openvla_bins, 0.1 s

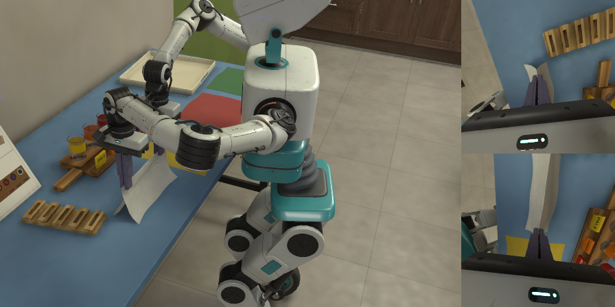R -219 -11 1552, -5 84 54, -93 -24 29, 2. L -289 84 1402, -5 84 55, -93 -24 28, 2. Base. Camera 961, 4 -83 -55

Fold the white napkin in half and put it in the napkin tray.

129 120 124 128 128 128 7 129 120 124 128 128 128 8 128 128 128
